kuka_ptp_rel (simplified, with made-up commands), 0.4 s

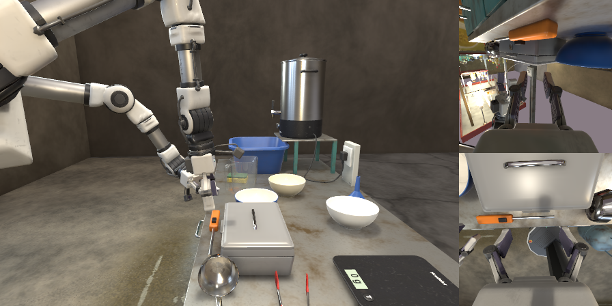R joints 127 4 121 89 8 -48, 480 -289 1035, 10 -10 -99, -71 -71 0, 86. L joints 86 -20 57 98 -68 30, 589 -155 993, -3 -97 -24, 100 -3 1, 31. Torso joints 845. Camera 68 -791 1308, 68 70 -22, 72 -69 -2

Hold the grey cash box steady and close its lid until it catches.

R: PTP_REL {A1 1.62, A2 -0.35, A3 0.80, A4 5.90, A5 0.07, A6 -5.60}
L: PTP_REL {A1 0.27, A2 0.04, A3 0.62, A4 0.17, A5 -0.17, A6 -0.41}
L: GRIP(31.1)
